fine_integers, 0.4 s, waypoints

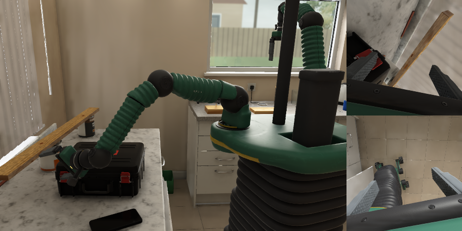R 435 -304 525, 0 0 -100, 0 -100 0, 110. L 173 875 161, 72 60 -35, -3 53 85, 109. Base. Camera -849 760 610, 91 -31 -26, -32 -95 1
43464,-30387,52532,31403,-1,-27,11000,17276,87477,16082,4627,20855,11723,10863,0,0,0

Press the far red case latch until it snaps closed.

43497,-30397,52523,31414,-1,-16,11000,15142,87537,17222,4639,20861,11764,10863,4,-27,-10
